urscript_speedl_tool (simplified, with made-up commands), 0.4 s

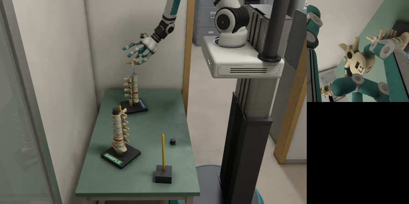R -98 615 1507, -68 70 -22, 72 59 -37, 79, tips 0 -93 146, 27 -8 149, -12 -17 93, -18 22 148, -86 -28 147. Base. Camera 1679, 0 51 86, 100 0 0

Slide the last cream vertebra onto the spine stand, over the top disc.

speedl(in_tool([0.025, 0.001, 0.058, 0.02, -0.02, -0.04]), a=5)
rq_move(152)
set_thumb([0.000, 0.000, 0.000])
set_index([0.000, 0.000, 0.000])
set_middle([0.000, 0.000, 0.000])
set_ring([0.000, 0.000, 0.000])
set_little([0.000, 0.000, 0.000])
set_base([0.000, 0.000, 0.000])
